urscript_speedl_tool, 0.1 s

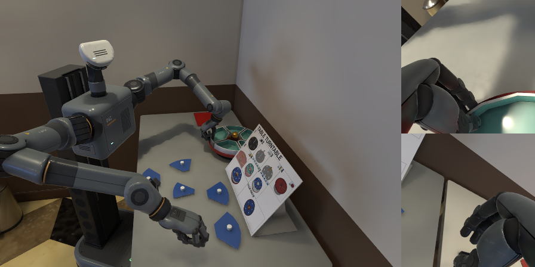R -14 638 478, 16 99 -2, 97 -16 -17, 26, tips 16 25 123, 25 68 124, 6 68 124, -13 40 67. L 70 763 1255, 23 97 7, 97 -23 -7, 4, tips 17 -35 124, 24 -55 125, 6 -55 124, -13 -42 57. Base. Camera 841, 1 51 86, 100 -2 0

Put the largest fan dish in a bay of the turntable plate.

speedl(in_tool([0.000, 0.000, 0.000, 0.00, 0.00, 0.00]), a=5) # right
rq_move(186) # right
set_thumb([0.000, 0.000, 0.000]) # right
set_index([0.000, 0.000, 0.000]) # right
set_middle([0.000, 0.000, 0.000]) # right
set_ring([0.000, 0.000, 0.000]) # right
speedl(in_tool([0.009, 0.023, -0.100, 0.00, 0.00, 0.00]), a=5) # left
rq_move(196) # left
set_thumb([0.000, 0.064, 0.001]) # left
set_index([0.000, -0.054, 0.000]) # left
set_middle([0.000, -0.057, 0.000]) # left
set_ring([0.000, 0.010, 0.040]) # left
set_base([0.000, 0.000, 0.00])
